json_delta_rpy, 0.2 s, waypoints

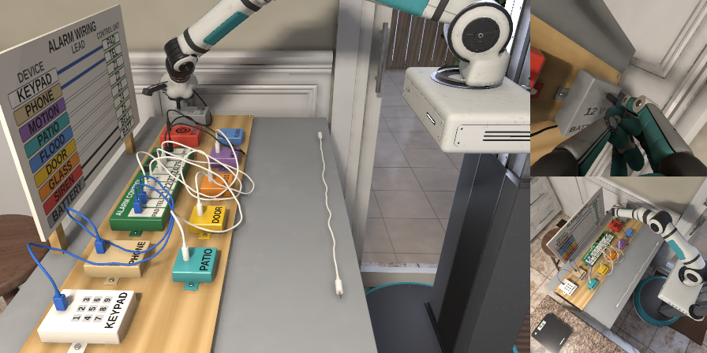R 788 -320 941, 26 -67 -70, -37 -74 56, 16, tips 0 32 87, 7 -1 144, -6 -9 126, -3 5 144, 18 4 103. Base. Camera 458 944 1377, 4 -87 -49, -100 -4 -1

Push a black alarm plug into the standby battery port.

{"arm": {"position": {"x": -0.3, "y": 0.1, "z": -3.7}, "rotation": {"roll": 3.5, "pitch": 1.2, "yaw": 0.4}, "grip": 0.13, "thumb": {"thumb_x": 0.0, "thumb_y": -4.2, "thumb_z": 12.7}, "index": {"index_x": -13.1, "index_y": 4.5, "index_z": -9.0}, "middle": {"middle_x": -6.6, "middle_y": -8.2, "middle_z": -14.0}, "ring": {"ring_x": 7.9, "ring_y": -11.3, "ring_z": -9.9}, "little": {"little_x": 1.8, "little_y": 2.0, "little_z": -10.0}}}
